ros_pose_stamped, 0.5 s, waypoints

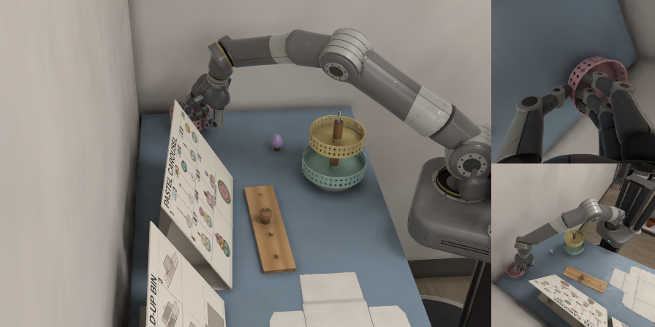R 823 -129 59, 31 -13 -94, 87 -36 34, 0, tips 0 -14 174, 30 19 177, 0 7 177, -30 16 178. Base. Camera 119 1481 1245, 26 -75 -61, -94 -34 1
pose: {position: {x: 0.8226, y: -0.1295, z: 0.0586}, orientation: {x: 0.819, y: 0.547, z: 0.097, w: 0.143}}
gripper: {position: 0.0000}
thumb: {thumb_x: 0.0000, thumb_y: -0.0137, thumb_z: 0.1745}
index: {index_x: 0.0303, index_y: 0.0186, index_z: 0.1775}
middle: {middle_x: 0.0000, middle_y: 0.0073, middle_z: 0.1767}
ring: {ring_x: -0.0303, ring_y: 0.0163, ring_z: 0.1776}
base: {forward: 0.0000, left: 0.0000, turn_left: 0.000}

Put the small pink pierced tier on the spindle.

pose: {position: {x: 0.8225, y: -0.1297, z: 0.2551}, orientation: {x: 0.819, y: 0.547, z: 0.097, w: 0.144}}
thumb: {thumb_x: 0.0000, thumb_y: 0.0083, thumb_z: 0.1631}
index: {index_x: 0.0303, index_y: 0.0067, index_z: 0.1732}
middle: {middle_x: 0.0000, middle_y: -0.0030, middle_z: 0.1723}
ring: {ring_x: -0.0303, ring_y: 0.0021, ring_z: 0.1722}
base: {forward: 0.0003, left: 0.0000, turn_left: 0.000}
